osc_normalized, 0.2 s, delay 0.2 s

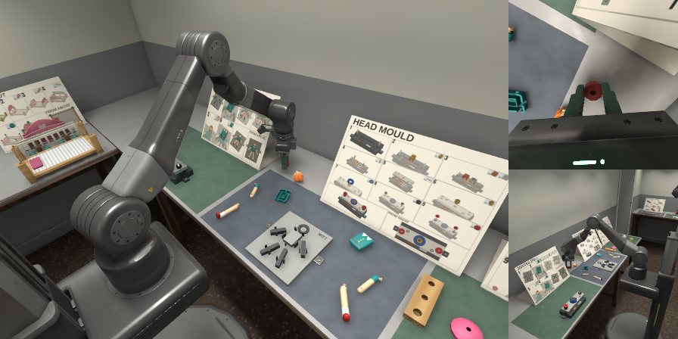R 682 70 34, 0 1 -100, 85 53 0, 28. Base. Camera 35 -532 687, 50 62 -60, 72 -69 -11

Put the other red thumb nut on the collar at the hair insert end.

[-0.222, 0.121, 0.106, -0.003, -0.003, 0.276, 1.00, 0.000, 0.000, 0.000]
